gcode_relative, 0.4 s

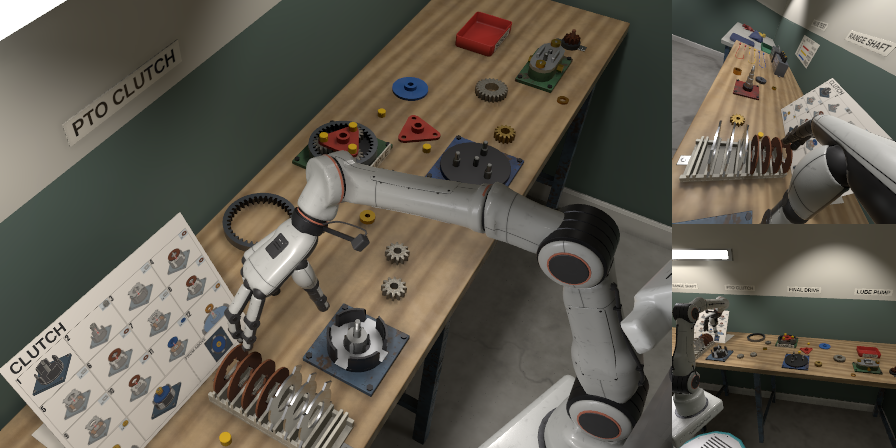R 524 361 160, -13 3 -99, 16 99 1, 136, tips 21 -14 176, 34 147 177, 9 147 178, -14 57 94, -31 56 84. Base. Camera -159 778 1275, 53 -42 -73, -62 -78 0

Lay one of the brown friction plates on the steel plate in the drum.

G91 G1 X15.1 Y77.4 Z-15.2 A-0.9 B-5.4 C22.1 S136.3
M100 (little) 1.0 -0.2 -0.2
